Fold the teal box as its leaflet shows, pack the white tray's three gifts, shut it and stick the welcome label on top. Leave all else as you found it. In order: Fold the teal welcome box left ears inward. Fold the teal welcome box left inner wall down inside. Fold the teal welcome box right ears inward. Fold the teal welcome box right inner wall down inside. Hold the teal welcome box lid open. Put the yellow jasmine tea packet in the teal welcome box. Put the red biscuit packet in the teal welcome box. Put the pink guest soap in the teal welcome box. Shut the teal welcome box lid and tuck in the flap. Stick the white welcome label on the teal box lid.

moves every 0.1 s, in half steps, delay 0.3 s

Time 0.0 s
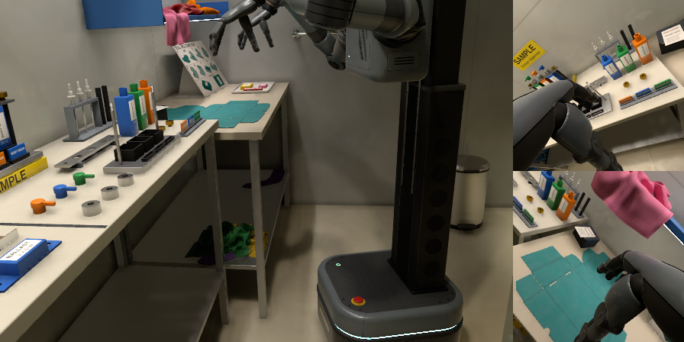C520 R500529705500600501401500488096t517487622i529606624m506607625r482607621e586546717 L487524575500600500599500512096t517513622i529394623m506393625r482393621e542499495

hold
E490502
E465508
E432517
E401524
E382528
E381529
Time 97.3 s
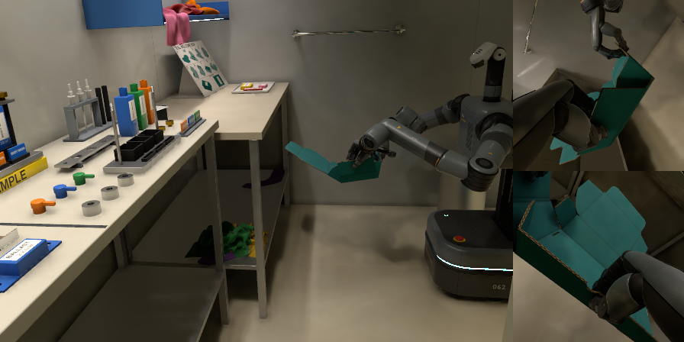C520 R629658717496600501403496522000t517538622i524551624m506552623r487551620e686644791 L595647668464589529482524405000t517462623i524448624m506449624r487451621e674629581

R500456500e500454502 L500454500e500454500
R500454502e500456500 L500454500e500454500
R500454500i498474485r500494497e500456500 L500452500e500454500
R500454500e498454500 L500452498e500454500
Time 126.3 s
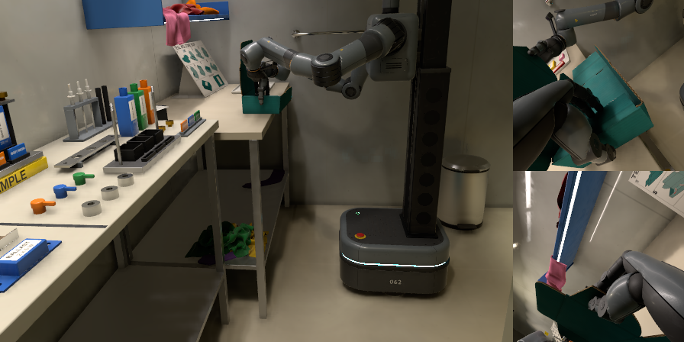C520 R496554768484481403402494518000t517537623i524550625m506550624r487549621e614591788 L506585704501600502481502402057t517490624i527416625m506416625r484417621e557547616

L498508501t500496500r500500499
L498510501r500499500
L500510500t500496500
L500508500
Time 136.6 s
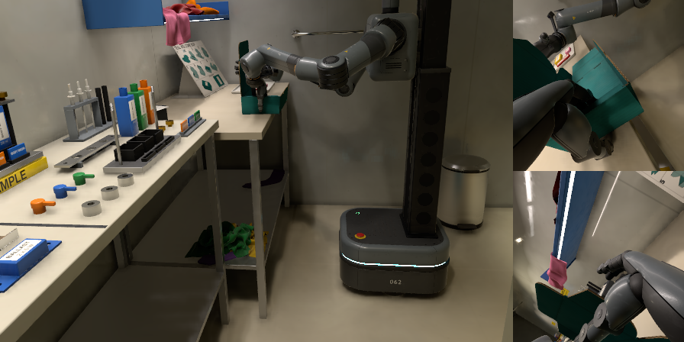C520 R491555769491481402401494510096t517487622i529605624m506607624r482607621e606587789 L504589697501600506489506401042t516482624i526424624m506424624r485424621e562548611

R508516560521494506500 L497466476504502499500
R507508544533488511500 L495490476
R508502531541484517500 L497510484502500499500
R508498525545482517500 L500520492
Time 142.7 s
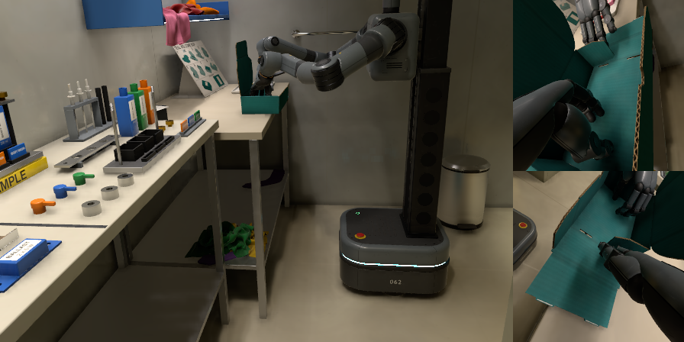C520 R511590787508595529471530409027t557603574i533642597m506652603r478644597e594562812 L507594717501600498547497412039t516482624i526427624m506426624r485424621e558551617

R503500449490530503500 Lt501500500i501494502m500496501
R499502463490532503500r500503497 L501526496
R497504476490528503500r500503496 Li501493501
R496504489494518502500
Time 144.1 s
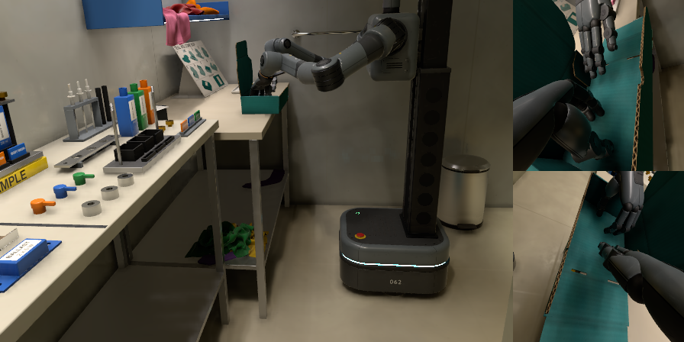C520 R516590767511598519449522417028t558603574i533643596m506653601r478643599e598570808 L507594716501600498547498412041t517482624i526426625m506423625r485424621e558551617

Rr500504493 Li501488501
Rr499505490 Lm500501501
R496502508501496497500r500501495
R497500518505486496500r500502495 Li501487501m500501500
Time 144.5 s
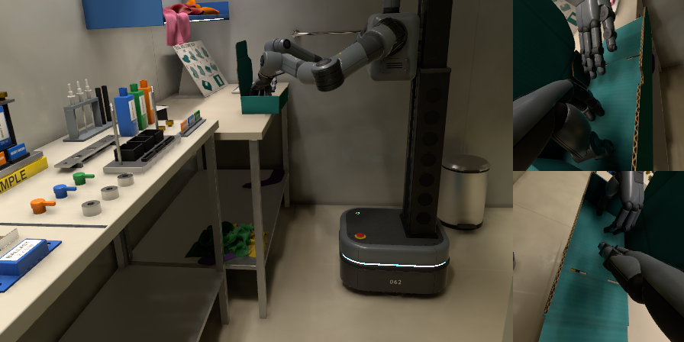C520 R515590768511598519449522416028t558603574i533643596m506653601r478645596e598570808 L507594716501600498547498412041t516482624i526426625m506423625r485424621e558551617

R502500533508476498500
R507500550510466497500r500501499 Lm500502500
R515502569504468499500r500501501 Li501486501
R522506583496476499500r500500502
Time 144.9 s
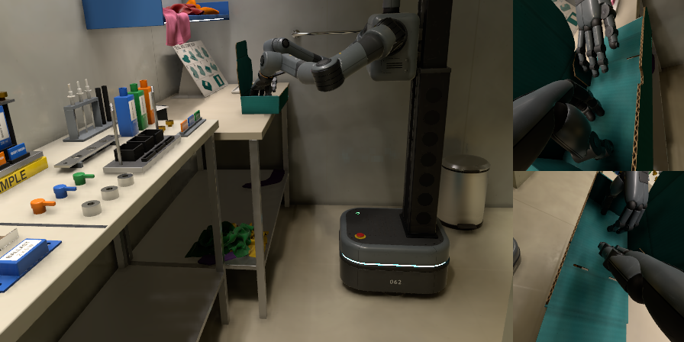C520 R516590770511597522456525414028t558603574i533643596m506653601r478647590e597569809 L507594716501600498547498412041t516482624i526426625m506423625r485424621e558551617

R535510592486488502500r500498505
R549514591479502507500r500498505 Li501485500
R570522577471510509500r500498504 Lm500503500
R587530559468512510500r500498504
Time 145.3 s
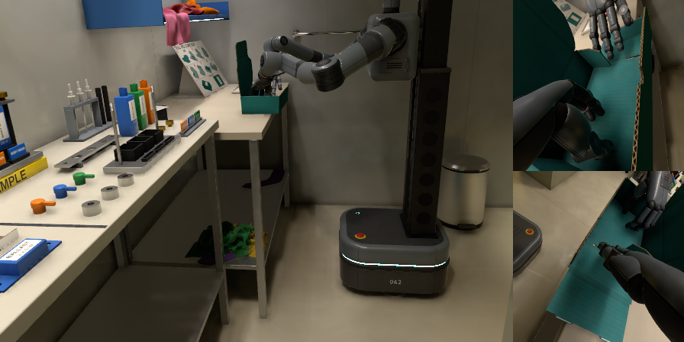C520 R520590786506597524475525406028t558603574i533643596m506653601r478648590e601565814 L507594716501600498547498412041t516482624i526426625m506423625r485424621e558551617

R595534537468512510500
R597534516469512508500
R587530483475512506500r500499501 Li501488501
R574526450483512505500r500500499
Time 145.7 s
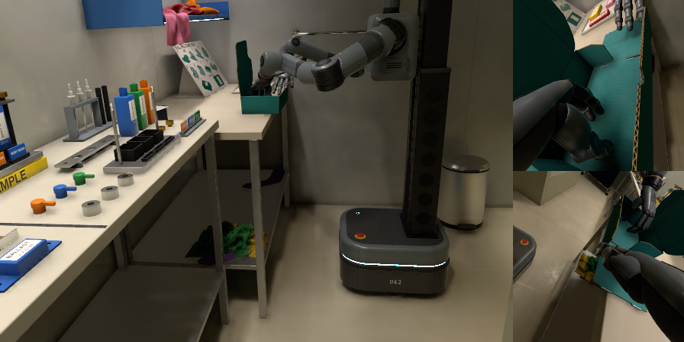C520 R537595800499600502469502405028t558603574i533643596m506653601r478646596e623570820 L507594716501600498547498412042t516482624i526423624m506424624r485424621e558551617

R553520435488508502500r500500499
R529516445494502500500r500500499 Li501489502
R494510466501498497500r500500501 Li501490501
R463500489508494493500
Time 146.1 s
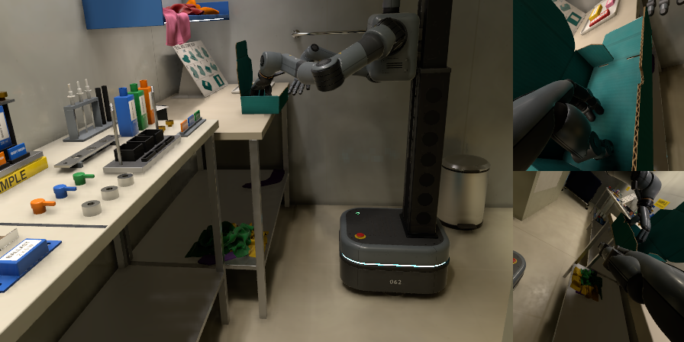C520 R555601793492599485461483409028t558603574i533643596m506653601r478644597e649576814 L507594716501600498547498412042t516482624i526423624m506424624r485424621e558551617

R444490501516492491500 Li501491501m500498500
R437484501522492491500r500500499
R438478496524492490500r500500499 Li501491501
R437478492524492490500r500500499 Li501491500
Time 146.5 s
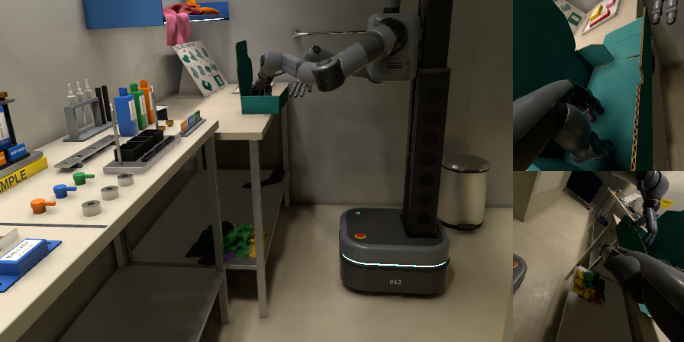C520 R553601786495599488463487408028t558603574i533643596m506653601r478645597e650578813 L507594716501600498547498412041t516482624i526422625m506426625r485424621e558551617

R436480489524492490500 Li501492500
R438482484523492493500
R442480476523490493500
R444480469521488493500m500501499r500504495 Li501493501
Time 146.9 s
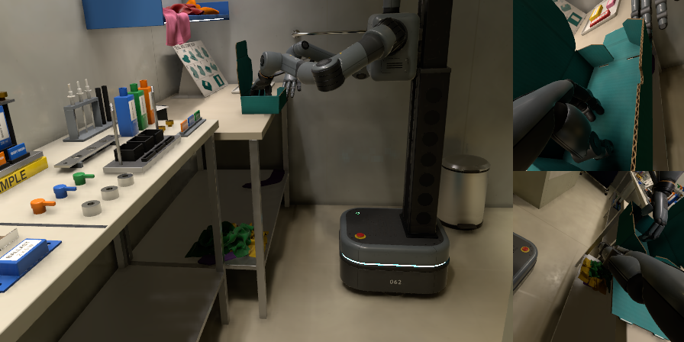C520 R541596786502600507469507405028t558603574i533643596m506653601r478642601e631572819 L507594716501600498547498412042t516482624i526423625m506424625r485424621e558551617

R449478464518488497500m500501498r500503496
R453478458512488498500
R463476455508488498500r500503496
R474474451504484499500m500501500r500503497
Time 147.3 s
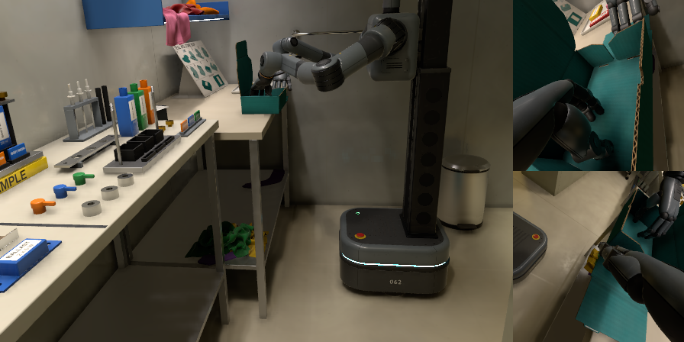C520 R529591782506597524477525406028t558603574i533643596m506652603r478642600e611566819 L507594716501600498547498412042t516482624i526423625m506424625r485424621e558551617

R487476458502484499500i500503496m500500501r500504496e468480491 Li501493501
R497482471500486500500t499500500e482476503
R501492483500490500500i500503497m500499501r500501499e491486505
R500498494t501500500i500501499 Li501493501
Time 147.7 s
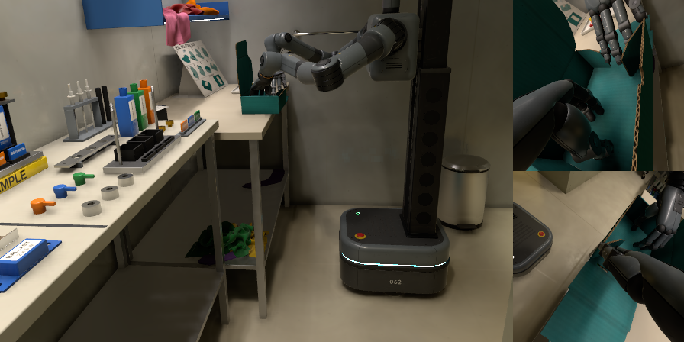C520 R523585772504595531487531406028t557603574i533641598m506654600r478643599e598563814 L507594717501600498547498412042t516482624i526424625m506424625r485424621e558551617

Rt501500500i500501499
Rr500501499
Li501494501
hold
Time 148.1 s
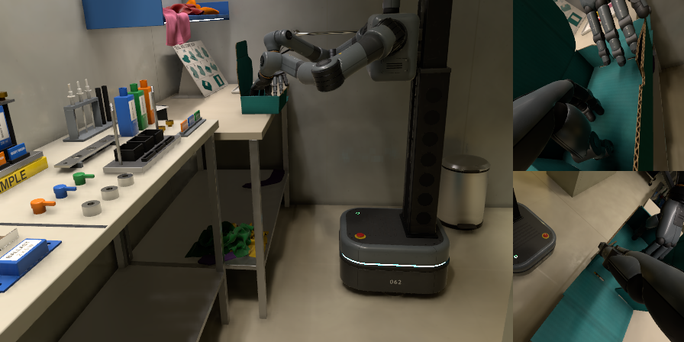C520 R523583769503595532492532405028t558603574i533643596m506653602r478644598e595559814 L507594717501600499547498412042t516482624i526424625m506424625r485424621e558551617

R499498511498504501500i500500501
R501490523494508500500
R512482545485512500500
R527480565478516503500
R542496575472518505500i500499501
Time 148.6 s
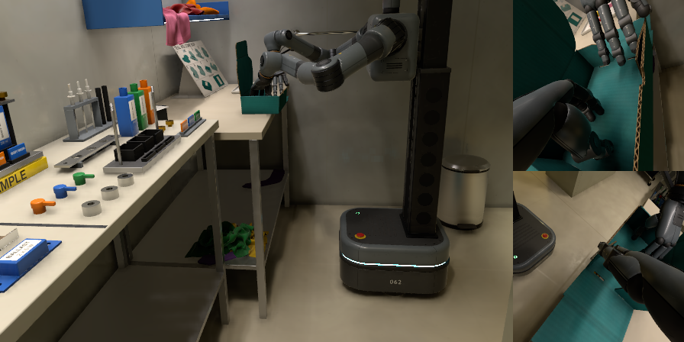C520 R523583770503595531491531405029t558603574i533644595m506653602r478645597e596559815 L507594717501600499547498412042t516482624i526424625m506424625r485424621e558551617

R555518577469518508500i500499500 Li500495501
R565542561467518508500i500500499
R573562540467516508500i500500499
R578576522468514510500
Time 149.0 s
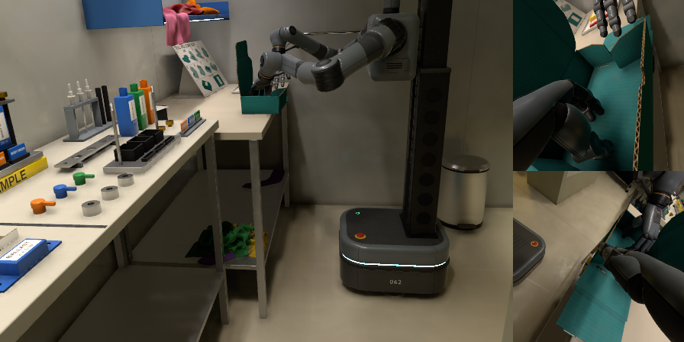C520 R529579781503599515480516403028t558603574i533643596m506653601r478645597e609561821 L507594717501600499547498412042t516482624i526424625m506424625r485424621e558551617

R579584511468516510500
R570588503468514510500
R558590497464512511500
R535594485461512514500
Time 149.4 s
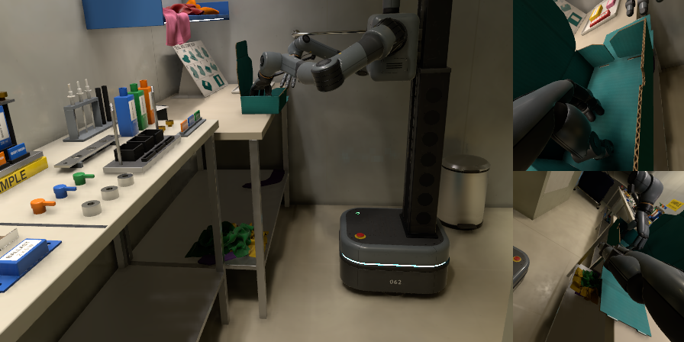C520 R545591790495599490468489406028t558603574i533642596m506653601r478645597e638570821 L507594717501600499547498412041t516482624i526424625m506424625r485424621e558551617

R509594476459510517500
R485578471465508515500
R464556473474506512500
R454528479485502507500
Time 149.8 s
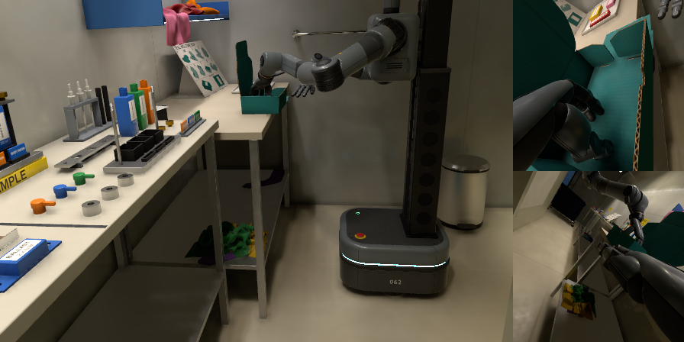C520 R558610787483592464463460416028t558603574i533642596m506653601r478645597e658580807 L507594717501600498547498412042t516482624i526424625m506424625r485424621e558551617

R450506486492498502500
R458486494496496501500
R473470500500494500500
R484458501502490499500
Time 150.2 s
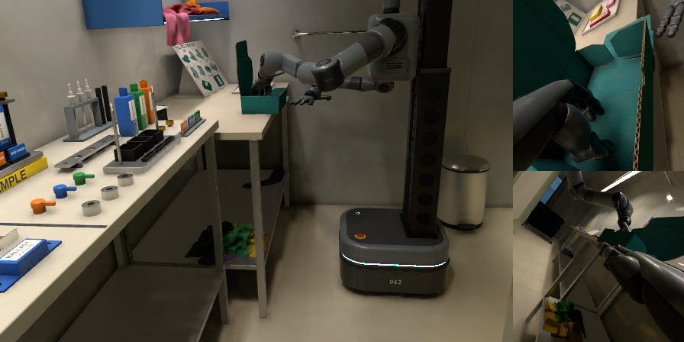C520 R552622781473580447464440428028t558603574i533642596m506653601r478645597e654587799 L507594717501600499547498412042t516482624i526424625m506424625r485424621e558551617

R485450500504486499500r500497502
R487440500507486496500r500498502
R487432498513486494500
R487430492515488495500r500504495
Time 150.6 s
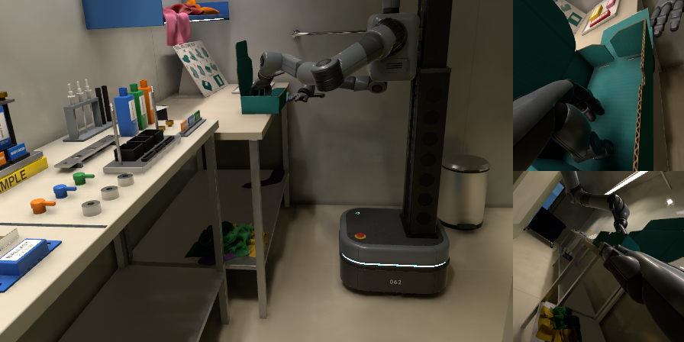C520 R546616780476580445468439427028t558603574i533642596m506653601r478644598e647587801 L507594717501600499547498412042t516482624i526424625m506424625r485424621e558551617

R489430485513490496500
R491434484511492496500r499506493
R492444488510494497500r499506493
R498466513508496498500r499505494
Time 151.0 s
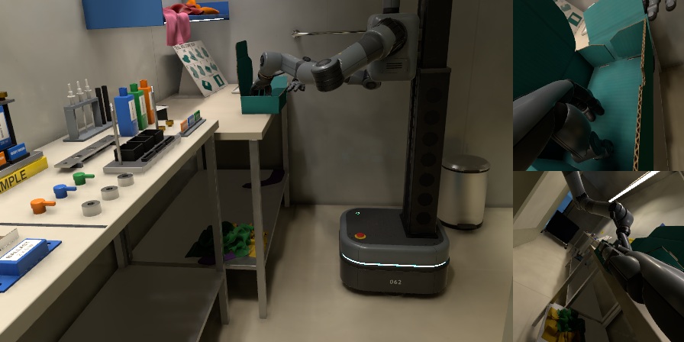C520 R544602780484585450474447419028t558603574i533642596m506653601r479638604e641583808 L507594717501600499547498412041t516482624i526424625m506424625r485424621e558551617

R506492546506498498500r500504495
R511522568r500503496 L499522496
R511548574501500497500r500503496 L494518495i500495501
R509554575r500503496 L484516497
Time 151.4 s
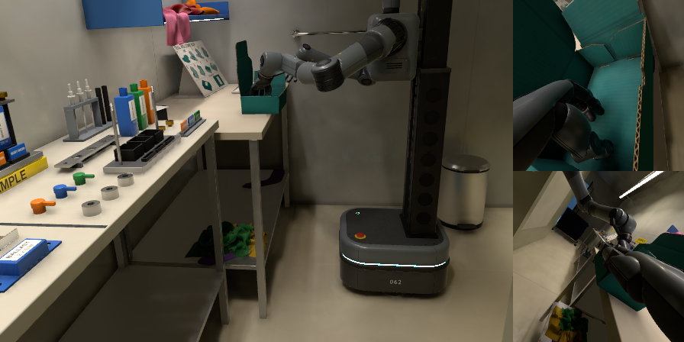C520 R543590779488589457476455414028t558603574i533642596m506653601r478644597e638579813 L507594717501600499547498412042t516482624i526424625m506424625r485424621e558551617

R505544576504500499500r500500501 L470514499e488490514
R490510568506498500500r500498503 L456512501
R470470560510498497500r500497505 L450512501i500495500
R452440548513496496500r500497504 L448512500
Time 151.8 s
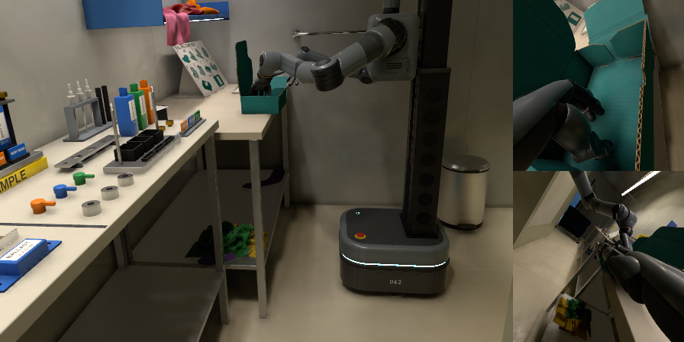C520 R546597794489590458476456413028t558603574i533642596m506653601r478647592e639578815 L506594717502600498547497412041t516482624i526424625m506424625r485424621e558551618

R439422538517496495500 L448512500
R438422530515498495500r500499501 L452514500
R445432526513498496500 L461518502
R464454518510498497500 L474520498i500497501
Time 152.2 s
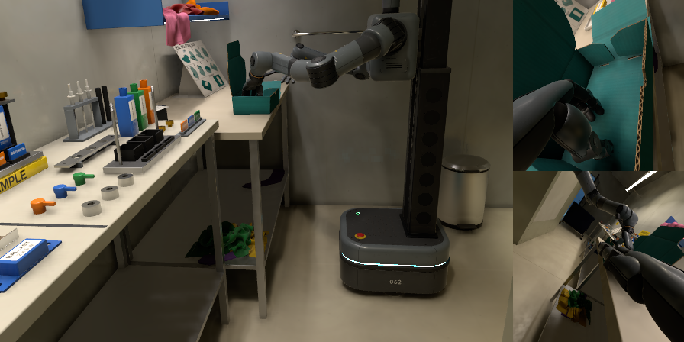C520 R541593808490593463477462410028t558603574i533642596m506653601r478645596e630572819 L496594718502600497547496412042t516482624i526424625m506424624r485424621e554549623

R480476508 L486524496
R490494503
hold
L498526494
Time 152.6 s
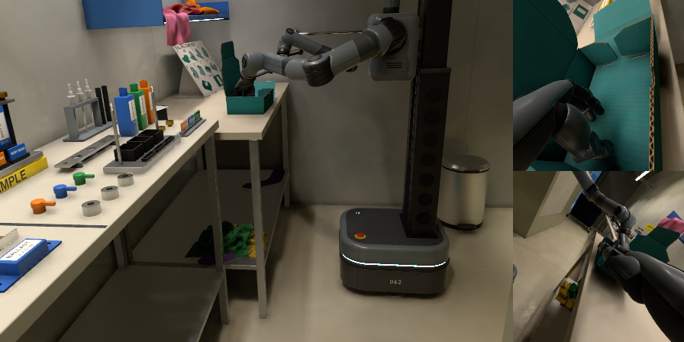C520 R531578814494596473477472407028t558603574i533642596m506653601r478644597e616562823 L489594719502600497547497412042t516482624i526423624m506425624r485424621e552549628

Li500498501
hold
hold
R496502499
R495502497
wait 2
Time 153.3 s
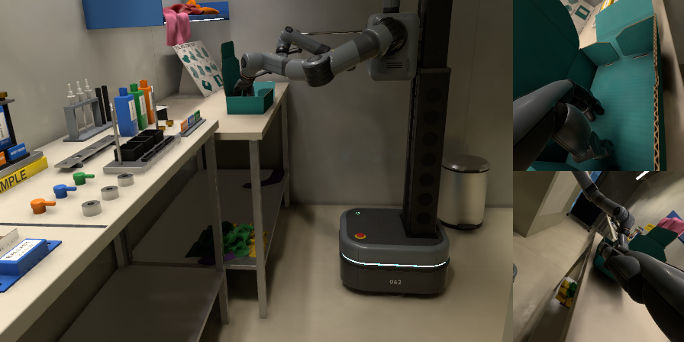C520 R530577814494596473477472407028t558603574i533642596m506653601r478644597e615561823 L488594719501600498547498412042t516482624i526424625m506424625r485424621e552549628

hold
Rt504497502i500498503m500499501
Rt520478513i499490511m500492507r500497503
Rt520450532i497477521m500482515r501488511
Rt497422544i496469522m500469518r503475519
Rt452409538i497477515m500469515r503472518 Li500498501
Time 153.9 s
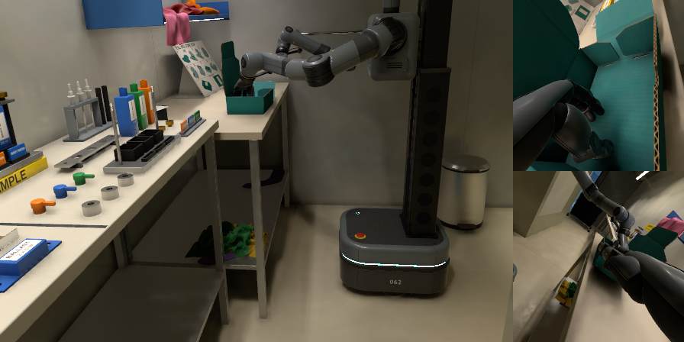C520 R530577814494596473477472407028t559603574i533642597m506653602r478644597e615561823 L488594719501600498547498412042t516482624i526424625m506424625r485424621e552549628

Rt445431519i498484508m500473508
Rt457461503i499493503r501486506
Rt481482496r501492503
Rt490492498
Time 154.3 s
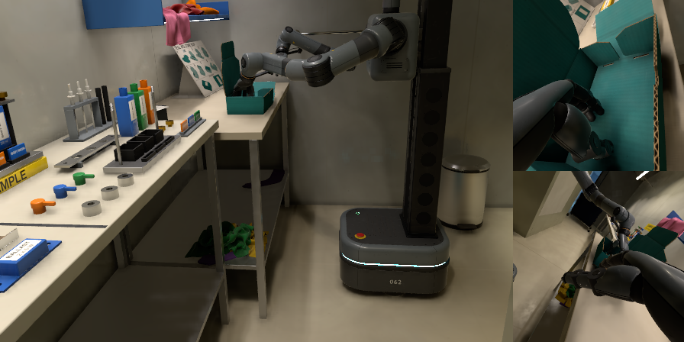C520 R530577814494596473477472407073t563528620i530613620m506623621r481621615e615561823 L488594719501600498547498412042t516482624i526424625m506424625r485424621e552549628

hold
R491504499t497510501i499492501m500495500r500496500
R475510495502500499500t499516502i499486502m500490501r501491500 Li500498500
R455518489t500517501i499485501m500487500r501488500
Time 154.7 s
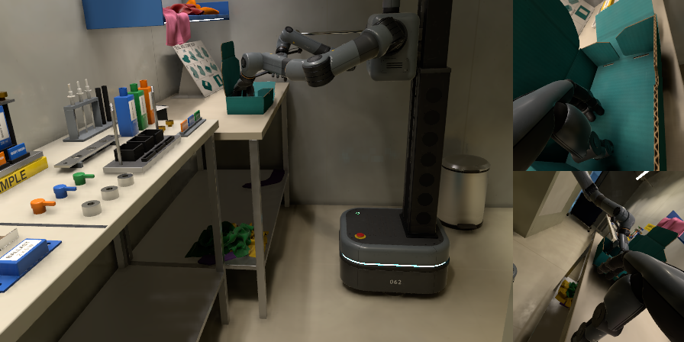C520 R530577814494596473477472407096t520488622i529606623m506608624r482607621e615561823 L488594719501600498547498412041t516482624i526424625m506424625r485424621e552549628

R433526479t500514500i499488500m500488500r501488500
R420530473502500499500t500506500i499491500m500488500r501488500
R427528468t500504500i500496500m500489500r501489500
R443522463i500497500m500495500r500495500
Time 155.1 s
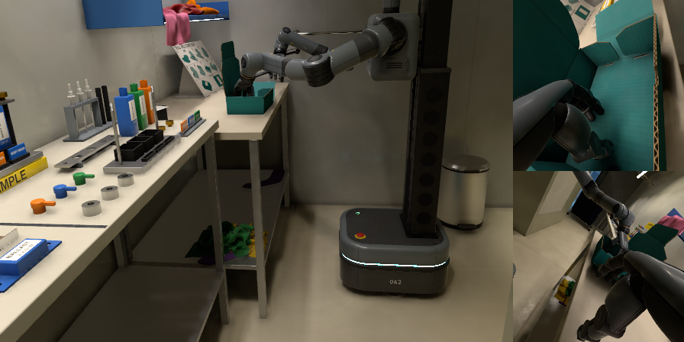C520 R526578813494596474477473406078t517501624i528593625m506598625r483598621e611561822 L488594719501600498547498412042t516482624i526424624m506424624r485424621e552549628

R464510459t500503500i500501500m500501500r500497500
R479498452t500508500i500497500m500501500 Li500499501
R486482448t500501500i500499500m500499500
R485470444497500499500t500498500m500497500
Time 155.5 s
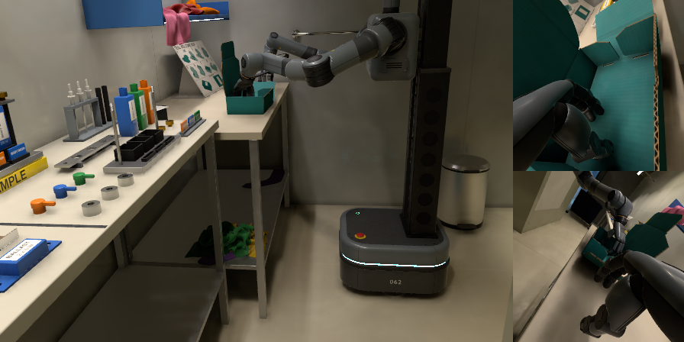C520 R511583806494597475477474406060t517509623i527585625m506585625r484585621e599560817 L488595719501600498547498412042t516482624i526424624m506424624r485424621e552549628

R482462436m500497500r500499500
R482460430 Li500499501
R480458422502500499500m500499500
R478460415504500499500 Lm500499501
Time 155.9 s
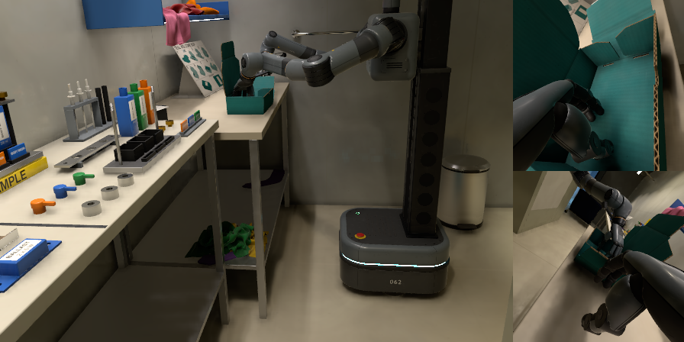C520 R508579795494596474477474406056t517512624i527583625m506585625r484584621e597561814 L488594719501600498547498412041t516482624i526424624m506424624r485424621e552549628

R479468412506500498500
R479480412506500498500
R480494422508500498500
R481504433508500498500m500501500
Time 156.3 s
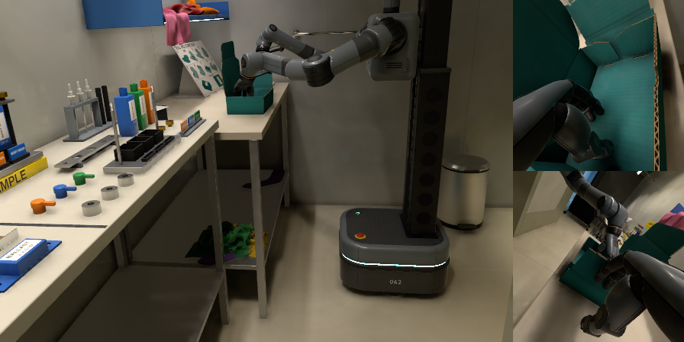C520 R505570778494597476477475406057t517510623i527583625m506583625r484584621e592561811 L488594719501600498547498412041t516482624i526424625m506424625r485424621e552549628

R485512444508498498500m500502500 Lm500499500
R488520455508498498500m500503500
R489526466508500498500i500504500m500501500 Lm500499500
R489528472508500498500i500505500
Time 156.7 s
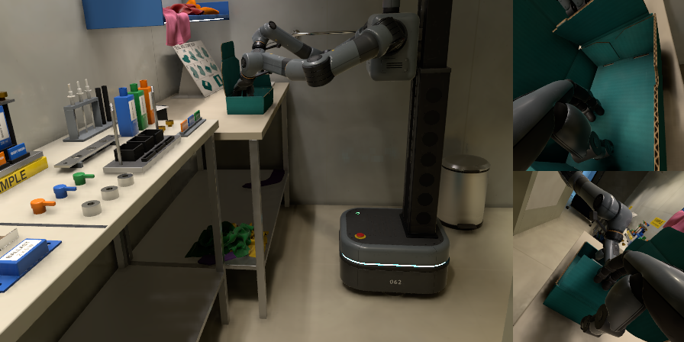C520 R501568762495598481476481405055t517510623i527581625m506582624r484584621e587560806 L488594719501600498547498412041t516482624i526424625m506424625r485424621e552549628

R492530480510500497500
R493532483510500497500i500504500
R495534489508500498500
R496534493506500498500i500499500
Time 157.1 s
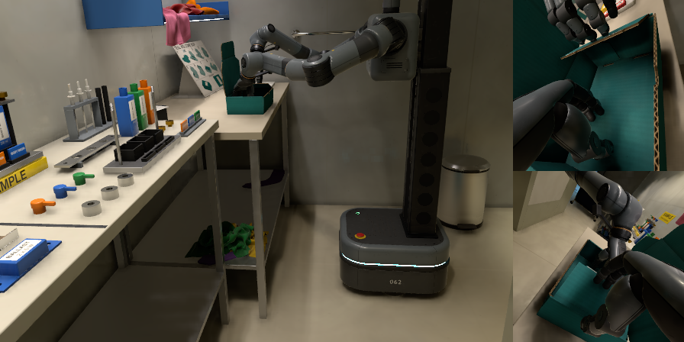C520 R500572754497599487477487404057t517510624i527582625m506584624r484584621e584560803 L488594719501600498547498412042t516482624i526424625m506424625r485424621e552549628

R495534497506500498500m500502501
R496534499508500498500t500502500
R496530501508500498500
R497526503506500498500
